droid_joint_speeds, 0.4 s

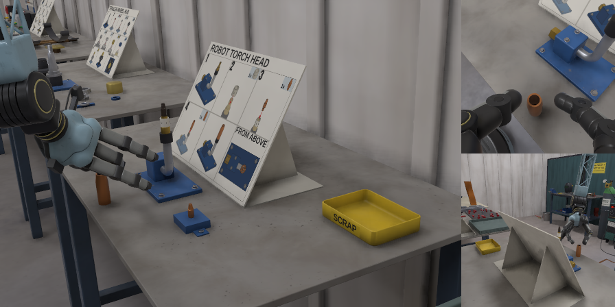R joints 53 33 6 139 80 45 -76, 484 -170 88, 53 51 -68, 67 -74 -3, 41, tips 0 -33 175, 30 109 169, 0 31 178, -30 110 168. Torso joints 544. Camera 195 -1247 486, 45 82 -34, 87 -50 -5

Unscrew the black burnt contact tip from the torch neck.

[-0.44, -0.38, -0.11, -0.15, -0.53, -0.30, 1.40, 0.71, 0.000, 0.002, 0.002, 0.000, 0.027, -0.020, 0.000, 0.000, 0.000, 0.000, 0.016, -0.013, 0.001]
